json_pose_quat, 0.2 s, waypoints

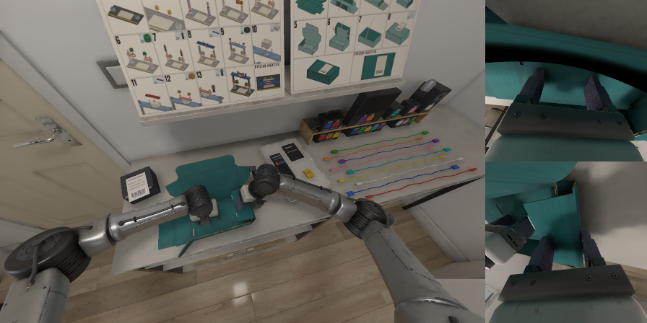R 457 -86 68, -1 37 -93, 3 -93 -37, 49. L 459 69 15, 0 0 -100, 2 -100 0, 70. Base. Head -14 54. Camera 232 -17 670, 57 -14 -81, -24 -97 0
{"right": {"position": [0.457, -0.086, 0.068], "rotation": [0.190, -0.982, -0.013, 0.002], "gripper": 0.049}, "left": {"position": [0.459, 0.069, 0.015], "rotation": [0.000, -1.000, -0.008, 0.000], "gripper": 0.070}, "base": [0.000, 0.000, 0.000], "head": [-0.243, 0.944]}

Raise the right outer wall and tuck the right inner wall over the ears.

{"right": {"position": [0.456, -0.080, 0.064], "rotation": [0.111, -0.994, -0.016, -0.011], "gripper": 0.045}, "left": {"position": [0.456, 0.069, 0.005], "rotation": [0.001, -1.000, -0.007, 0.000]}}
